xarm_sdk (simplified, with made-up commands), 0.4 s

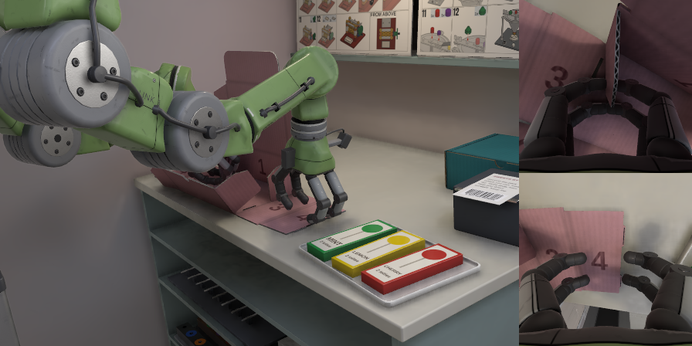R 445 -15 893, -1 16 -99, 3 -99 -16, 47, tips 18 -31 131, 18 31 130, -18 31 131, -18 -31 131. L 448 313 885, 34 8 -94, 46 -88 9, 0, tips 19 9 131, 18 -5 132, -18 -3 127, -18 8 127. Base. Camera -110 -805 1273, 49 82 -29, 84 -53 -12
right.set_servo_cartesian([445.4, -14.9, 893.3, -171.0, 0.2, 1.7])
right.set_gripper_position(315)
right.move_thumb(18.2, -31.4, 130.5)
right.move_index(18.4, 31.3, 130.5)
right.move_middle(-18.4, 31.2, 130.5)
right.move_ring(-18.4, -31.5, 130.6)
left.set_servo_cartesian([447.9, 312.7, 884.7, 174.4, -19.8, 29.6])
left.set_gripper_position(0)
left.move_thumb(18.6, 9.1, 130.8)
left.move_index(18.4, -4.9, 132.1)
left.move_middle(-18.4, -3.2, 126.5)
left.move_ring(-18.4, 7.7, 127.0)
base.move(0.0, 0.0, 0.0)

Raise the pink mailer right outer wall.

right.set_servo_cartesian([445.7, -8.7, 880.9, -171.0, 0.2, 2.2])
right.set_gripper_position(313)
right.move_thumb(18.2, -31.5, 130.5)
right.move_index(18.4, 31.4, 130.4)
right.move_middle(-18.4, 31.5, 130.8)
right.move_ring(-18.4, -32.0, 130.7)
left.set_servo_cartesian([443.0, 310.2, 868.3, 173.7, -20.4, 29.6])
left.move_thumb(18.4, -3.4, 121.4)
left.move_index(18.4, 15.0, 116.0)
left.move_middle(-18.4, 13.8, 117.0)
left.move_ring(-18.4, -11.2, 116.5)
